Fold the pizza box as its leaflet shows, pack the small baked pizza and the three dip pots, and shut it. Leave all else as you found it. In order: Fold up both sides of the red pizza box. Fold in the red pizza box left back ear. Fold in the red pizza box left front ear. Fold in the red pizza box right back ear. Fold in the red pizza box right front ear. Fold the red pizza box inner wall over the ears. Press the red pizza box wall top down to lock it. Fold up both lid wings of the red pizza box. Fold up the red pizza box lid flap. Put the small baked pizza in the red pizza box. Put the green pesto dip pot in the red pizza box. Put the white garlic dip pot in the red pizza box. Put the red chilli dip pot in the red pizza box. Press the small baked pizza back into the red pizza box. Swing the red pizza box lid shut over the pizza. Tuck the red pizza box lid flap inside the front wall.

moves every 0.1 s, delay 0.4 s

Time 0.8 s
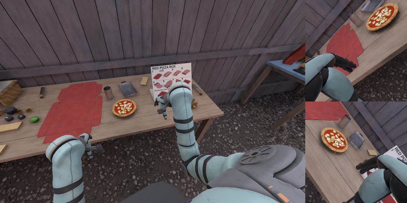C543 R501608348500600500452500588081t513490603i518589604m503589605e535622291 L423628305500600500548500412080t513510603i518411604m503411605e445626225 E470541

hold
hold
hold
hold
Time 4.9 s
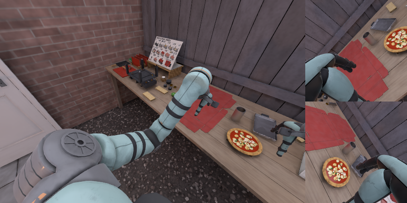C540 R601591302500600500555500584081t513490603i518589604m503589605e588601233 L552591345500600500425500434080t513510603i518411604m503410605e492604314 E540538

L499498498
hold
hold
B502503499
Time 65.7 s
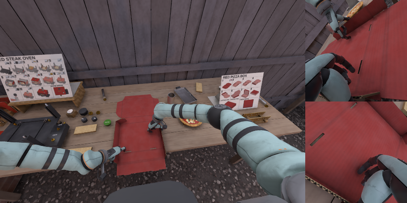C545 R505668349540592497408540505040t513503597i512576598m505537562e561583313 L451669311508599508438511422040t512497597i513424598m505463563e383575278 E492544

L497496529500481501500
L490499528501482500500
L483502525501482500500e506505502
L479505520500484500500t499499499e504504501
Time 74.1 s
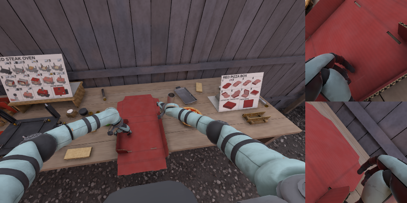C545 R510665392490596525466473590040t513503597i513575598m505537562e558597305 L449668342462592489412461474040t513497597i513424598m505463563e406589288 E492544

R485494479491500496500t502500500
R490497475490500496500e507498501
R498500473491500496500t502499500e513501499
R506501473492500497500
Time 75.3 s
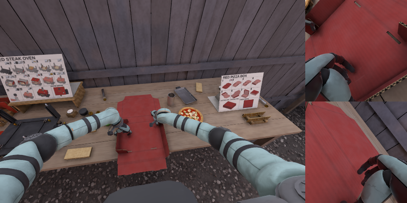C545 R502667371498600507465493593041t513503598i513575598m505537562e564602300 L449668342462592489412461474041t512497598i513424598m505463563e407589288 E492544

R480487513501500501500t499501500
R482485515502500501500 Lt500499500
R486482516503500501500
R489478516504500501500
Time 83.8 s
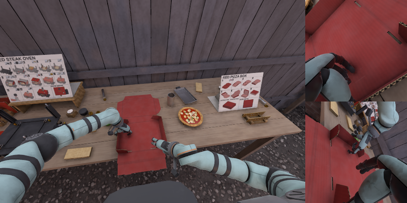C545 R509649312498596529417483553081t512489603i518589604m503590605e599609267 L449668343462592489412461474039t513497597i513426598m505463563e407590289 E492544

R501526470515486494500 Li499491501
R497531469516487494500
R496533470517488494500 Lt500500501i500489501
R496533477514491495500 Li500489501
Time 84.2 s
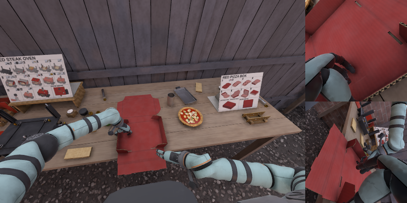C545 R516649301495591541404484524081t512489603i518589604m503590605e611599264 L450668343462592489412461474039t513497597i513427598m505463563e407590289 E492544

R497532487511493496500e489514479
R498532496509494496500e488512487 Li500488501
R499529502506496497500e487512489
R500517503e492507493 Li500488501
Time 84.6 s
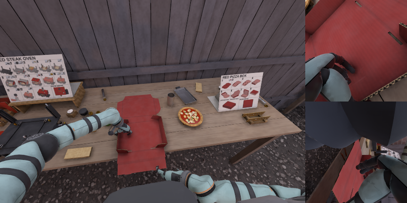C545 R516662289493579561400491500081t512489603i518589604m503590605e609604250 L450668343463592489412461474039t512497597i513427598m505463563e407590289 E492544

R500505501e498502499 Li500487501
R500499500500500500500 Lt501498500
Li500487501
Lt500498499i499486500
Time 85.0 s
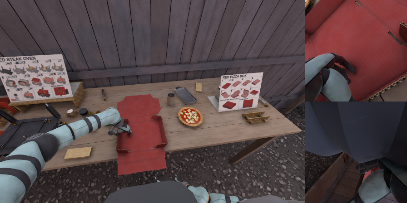C545 R515676286491570571400497490081t512489603i518589604m503590605e604610242 L449668343463592489412461474040t512498598i513426598m505463563e407590289 E492544

hold
hold
R499499502 Li499485500
R498499503 Li500485500
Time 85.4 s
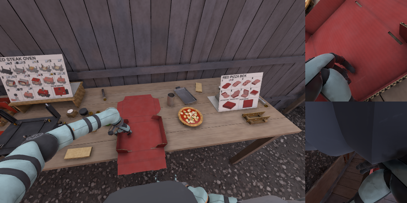C545 R515678286491569571401497490081t512489603i518589604m503590605e603611242 L449668343463592489412461474040t513497598i513426598m505463563e407590290 E492544

Lt501500500
L499506499499500502500
R500499501 Li500484500
hold
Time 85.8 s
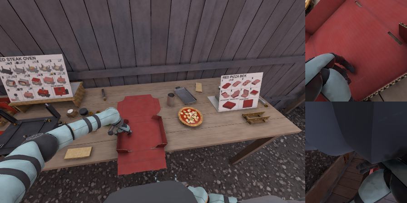C545 R515678287491569571401497490081t512489603i518589604m503590605e603611242 L449668343463592489412461474039t513496597i513426598m505463563e407590290 E492544

R500498505
R498497512 Li500483499
R497495517 Lt500501500
R498491516
R499485512
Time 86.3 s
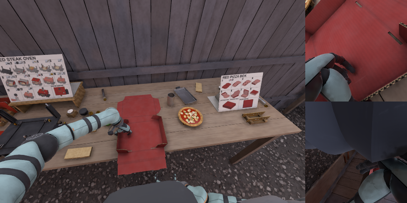C545 R515678287491569571401497490081t512489603i518589604m503590605e603611243 L449668343463592489412462474039t513496597i513426599m505463563e407590290 E492544

R499477507 Li499482498
R500473507500499500500
R500473512498496501500
R501476517496493503500m498500500
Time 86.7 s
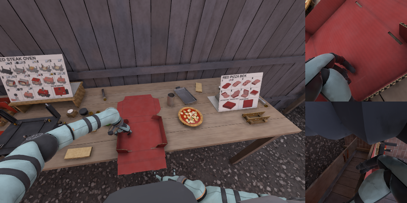C545 R514676293491570571401497490081t512489603i518589604m504590605e603611249 L450668343463592489412462474040t513497597i513426599m505463563e407590290 E492544

R501479521494491504500 Lt500499500i500482498
R501481523493490504500
R501485524492489504500m497500500
R501490523492488505500
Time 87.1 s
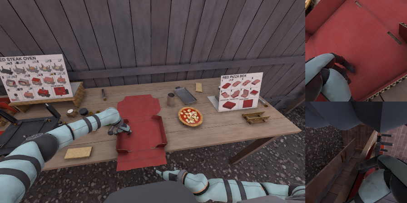C545 R514665296489570570401497487081t512489603i518589604m505590605e608605257 L449668343463592489412461474041t513498597i513425598m505463563e407590290 E492544

R501493521492488504500 Lt499499500
R502496520492487503500
R502497521492486504500m498498501 Li500484499
R502497521491488504500
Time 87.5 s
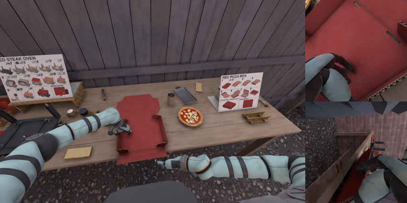C545 R514658304475576560404490473081t512490603i518589604m504590605e611592275 L449668343463592489412461474041t513497597i512424598m505463563e407590289 E492544

R501499520489491504500m498497501
R499501519487493505500m498496501
R498501518487494506500m499495501 Li501485499
R495501515489496504500 Li501485500
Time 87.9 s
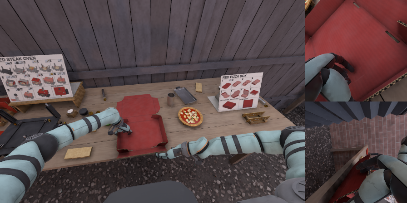C545 R514656312459579545413480456081t512490603i518589604m503592605e608580290 L449668343463592489412462474041t513497597i512423598m505463563e407590290 E492544

R489501511491500501500m499495501 Li501486500
R484500507493503499500m499495500
R482499506494504498500m499497500
R483499506493506497500
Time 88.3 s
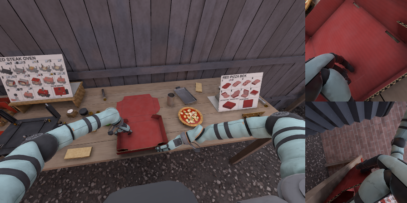C545 R514656319448581525421465450081t512490603i518589604m503592605e601577300 L450668343463592489411462474041t512497597i512423598m505463563e407590289 E492544

R488500509491509496500m499500500 Li501486500
R492500511490509494500t499503501m499501500 Lt500499500
R493501511490507491500m499502500
R493502511490506489500t499504501
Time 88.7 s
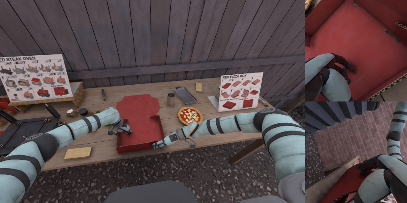C545 R508656322448584517420459456081t513488603i518589604m503587605e594577304 L449668343463592489412462473041t512497598i512424598m505463563e407590289 E492544

R494503512491508488500 Li501487500
R493504513493510488500t498505501
R493504513493510488500t498505502m493498502
R494505511493510488500m493497502
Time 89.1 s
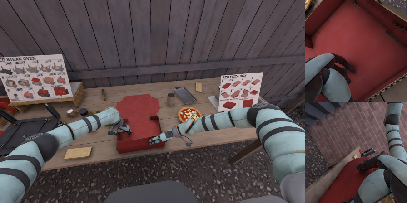C545 R505656326457590510412461471081t514487602i518589604m506589605e589574309 L449668343463592489412462473041t512497598i512423598m505463563e407590290 E492544

R495506509494509487500t497507502m494495502
R495507507494507485500m494493502 Lt501500500i502488500
R495507506494506484500t497508503m495491502 L498507498
R496507505496504486500t497509503
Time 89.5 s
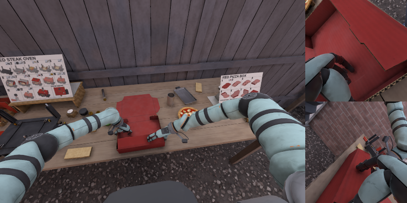C545 R503658329473596502405473486081t514487602i518589604m507593604e581568315 L449668344463592489412462473041t512497598i512423598m505463563e407590290 E492544

R497505502498502492500m499492501
Rt497511503m499494500
R499503500t497512503m500495500 Lt499500500
Rt497512503i499497501m501497500
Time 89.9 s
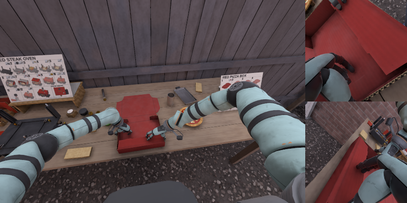C545 R503659332491599495400491498081t513486602i518590604m500593605e569560320 L449668343463592489412462473040t513497598i512424598m505463563e407590290 E492544

R501502501503499496500t497512503m502498500
R507501504509497491500t497512503i498495502m503499501
R510500504511498487500 Li501488500
R509499500509503485500i499493503m503500501
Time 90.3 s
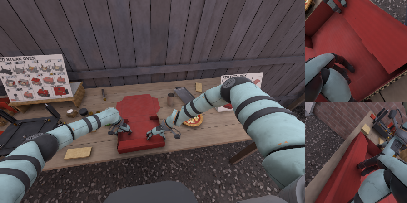C545 R503660332496600493400496500081t513487602i519591603m498587605e565558321 L449668343463592489412462473040t513497598i513424598m505463563e407590289 E492544

R506498496507508485500t501495499i500492503m503501500
R503498493505512485500t502492498i501491503m502503499
R500498492503514487500t502492498i502491503m501503499
R498499492502516490500i502492503
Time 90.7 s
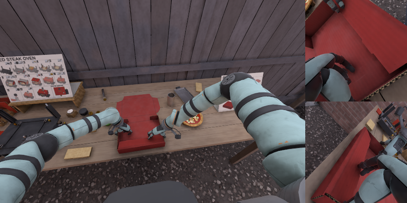C545 R506660334506600504400507499080t511497605i516593603m501586606e563553321 L450668343463592489411462473040t512497598i513424598m505463563e407590289 E492544

R497501492500517494500i503493503
R496502492498518498500i503494502 Li500489500
R495502492496519500500
R495502491496519501500i503498501e495505500
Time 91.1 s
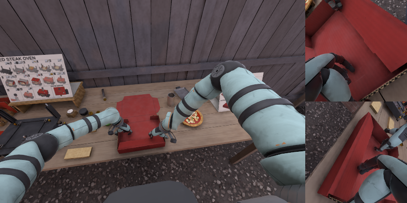C545 R508658332526596508405525517081t512492604i515589604m503588605e551545322 L450668343463592489411462473040t512497598i513424598m505463563e407590289 E492544

R494502491497519501500i503500500e497506500
R493502490497519502500e499508500
R492502491497519503500i504502500e502510500 Li500489501
R491503491499519503500i504504499
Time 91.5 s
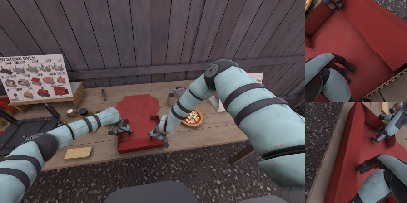C545 R506658329531595498414529542081t512490603i517585606m503589605e547545322 L450668343463592489411462474040t512497598i513424598m505463563e407590289 E492544

R489503490501519504500i504505499
R489504490501518505500i503503499
R489504491501518505500t500499500i502502499
R489504492502519505500
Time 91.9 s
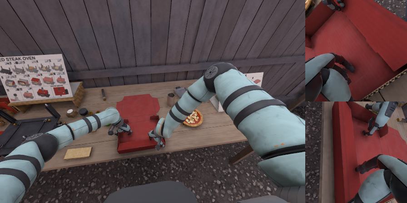C545 R503658326525596486429528564081t512490603i517584606m504589605e548548322 L450668343463592489411462474040t512497598i513424598m505463563e407590289 E492544

R488504492503518505500e496519498
R487504491505518504500
R485505491507518503500
R485505492508517503500 Li501488500
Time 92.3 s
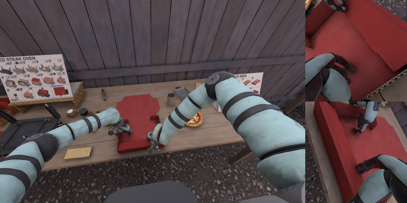C545 R498659323515597483446522581081t512490603i518588604m504589605e551555322 L450668343463592489411462474040t512497598i513424598m505463563e407590289 E492544

R488504493506513502500e490523493
R493503495503507501500e496515495
Ri501502499
Ri500501500
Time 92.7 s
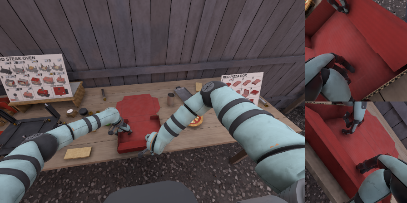C545 R492660320503599489473511596081t512489603i519589604m503590605e548563320 L450668343463592489411462474040t512497598i513425598m505463563e407590289 E492544

Rm501498501
R499501499t500505501i499494501m500493500
R499501501t500510501i499488501m500488500
R498501502498500500500t500512501i499487501m500487500
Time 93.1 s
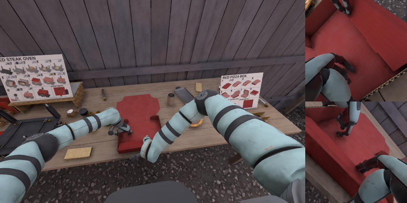C545 R489662319501600496486504599081t512489603i519589604m503591605e545570319 L450668343463592489411462474040t512497598i513424598m505463563e407590289 E492544

R498501502t500513500i500485501m501486501 Li500489501
R499501501t500512500i500484501m501486501
R499501501t500512500i500485501m501487501
R498501502t500513500i500499500m500501500
